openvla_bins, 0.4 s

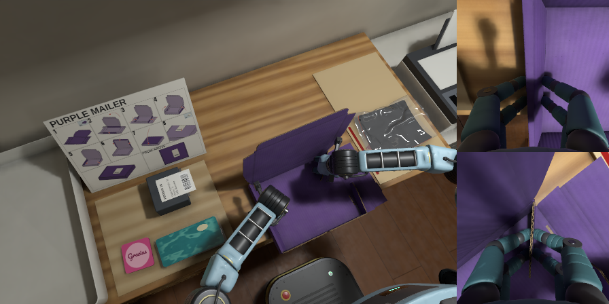R 334 55 1064, 5 12 99, 97 22 -8, 0, tips 19 -6 128, 19 6 127, -19 4 130, -19 -8 130. L 121 211 1003, 2 37 93, 92 -36 13, 19, tips 19 20 130, 19 -15 129, -19 -14 129, -19 20 129. Base. Camera 1030, 0 -38 -93

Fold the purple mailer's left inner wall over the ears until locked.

128 128 128 128 128 128 0 128 128 128 128 128 128 128 128 128 128 128 128 127 127 125 128 128 128 5 128 124 126 128 132 127 128 132 126 128 122 126 128 128 128
